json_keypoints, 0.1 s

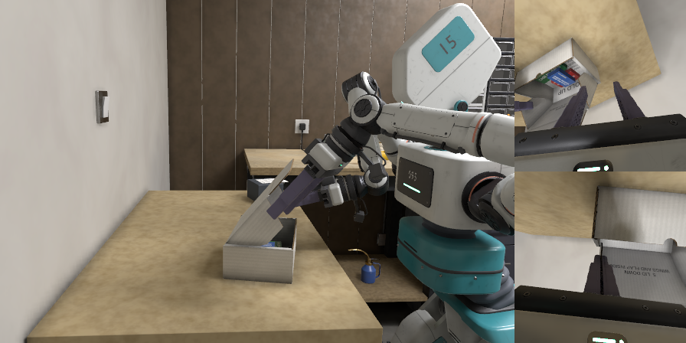R 483 -52 120, 93 -20 -30, 23 97 4, 2. L 511 206 182, 60 -24 -76, 49 87 10, 56. Base. Camera 602 1004 404, -5 -98 -18, -100 5 2
{"right": {"points": [371.4, -28.0, 156.7, 480.7, -62.9, 119.8, 485.6, -41.7, 120.7]}, "left": {"points": [439.0, 235.4, 273.2, 529.2, 239.3, 185.5, 492.4, 173.4, 177.6]}, "base": [0.0, 0.0, 0.000]}

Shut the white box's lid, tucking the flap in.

{"right": {"points": [371.8, -28.0, 156.5, 481.0, -62.1, 119.1, 485.5, -42.7, 119.9]}, "left": {"points": [475.9, 238.0, 311.3, 558.9, 233.7, 216.0, 502.8, 178.5, 203.0]}, "base": [0.2, 0.1, 0.000]}
